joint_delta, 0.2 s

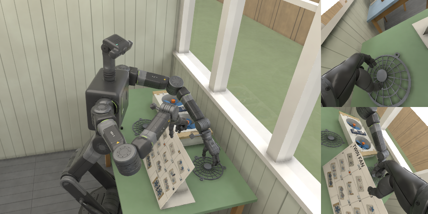R joints 92 62 -75 126 97 -66 7, 364 -145 1118, 0 0 -100, 50 86 0, 42, tips 15 19 124, 24 75 126, 6 76 125, -10 40 66, -22 39 60. L joints 82 8 -113 60 87 -29 12, 585 -39 858, 0 0 -100, -70 71 0, 58, tips 15 -10 124, 23 -83 125, 6 -84 125, -10 -40 66, -21 -39 60. Torso joints 352. Base. Camera 340 -1293 2006, -4 84 -54, 99 9 6

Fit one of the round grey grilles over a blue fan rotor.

Rt500501500i500500500m500500500r500500500l500500500 L486497501488497509499501t500500500i500500500r500500500l500500500 B500500500
